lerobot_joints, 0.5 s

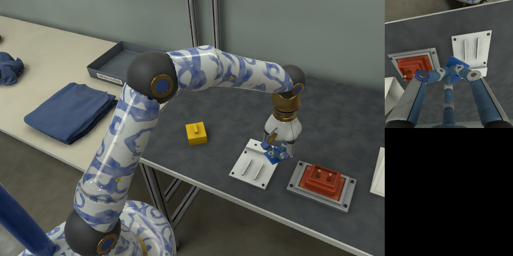R joints -4 34 -21 86 13 62 -89, 568 -90 116, 1 -1 -100, 34 94 -1, 2, tips 0 -7 146, 8 4 147, -9 4 147. Torso joints 529. Base. Camera 51 -419 810, 41 59 -69, 75 -65 -10
{"j1.pos": -4.5, "j2.pos": 34.4, "j3.pos": -21.0, "j4.pos": 86.1, "j5.pos": 12.9, "j6.pos": 61.6, "j7.pos": -89.4, "grip.pos": 1, "thumb_x.pos": 0.0, "thumb_y.pos": -7.5, "thumb_z.pos": 146.0, "index_x.pos": 7.9, "index_y.pos": 4.0, "index_z.pos": 146.7, "middle_x.pos": -9.2, "middle_y.pos": 4.4, "middle_z.pos": 146.5, "t1.pos": 528.6, "forward.pos": 0.0, "left.pos": 0.0, "turn_left.pos": 0.0}

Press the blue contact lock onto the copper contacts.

{"j1.pos": -0.6, "j2.pos": 40.1, "j3.pos": -24.5, "j4.pos": 76.7, "j5.pos": 17.0, "j6.pos": 66.3, "j7.pos": -75.2, "grip.pos": 0, "thumb_x.pos": 0.0, "thumb_y.pos": -0.4, "thumb_z.pos": 142.2, "index_x.pos": -3.9, "index_y.pos": -1.2, "index_z.pos": 139.9, "middle_x.pos": 1.9, "middle_y.pos": -0.8, "middle_z.pos": 140.5, "t1.pos": 528.6, "forward.pos": 0.2, "left.pos": -0.1, "turn_left.pos": 0.0}
